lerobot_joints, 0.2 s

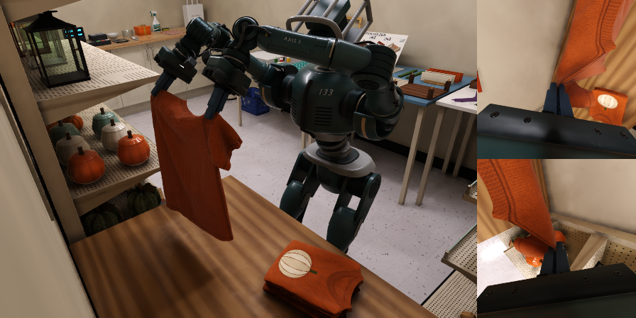R joints 136 22 -111 76 -91 87 -38, 593 -180 1266, 61 -30 -73, 77 1 64, 2. L joints 131 17 -102 72 92 -83 -35, 592 86 1268, 64 8 -76, -77 1 -64, 3. Torso joints 377. Base. Camera 997 690 1551, -54 -69 -49, -76 64 -6
{"right_j1.pos": 135.6, "right_j2.pos": 22.1, "right_j3.pos": -111.3, "right_j4.pos": 75.7, "right_j5.pos": -90.9, "right_j6.pos": 87.0, "right_j7.pos": -37.7, "right_grip.pos": 2, "left_j1.pos": 131.1, "left_j2.pos": 16.5, "left_j3.pos": -101.8, "left_j4.pos": 71.8, "left_j5.pos": 91.9, "left_j6.pos": -83.2, "left_j7.pos": -35.4, "left_grip.pos": 2, "t1.pos": 376.7, "forward.pos": 0.0, "left.pos": 0.0, "turn_left.pos": 0.0}

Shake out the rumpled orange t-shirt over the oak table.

{"right_j1.pos": 135.6, "right_j2.pos": 22.1, "right_j3.pos": -111.3, "right_j4.pos": 75.7, "right_j5.pos": -90.9, "right_j6.pos": 86.9, "right_j7.pos": -37.7, "right_grip.pos": 0, "left_j1.pos": 131.1, "left_j2.pos": 16.5, "left_j3.pos": -101.8, "left_j4.pos": 71.8, "left_j5.pos": 91.9, "left_j6.pos": -83.2, "left_j7.pos": -35.4, "left_grip.pos": 0, "t1.pos": 376.7, "forward.pos": 0.1, "left.pos": 0.0, "turn_left.pos": 0.0}
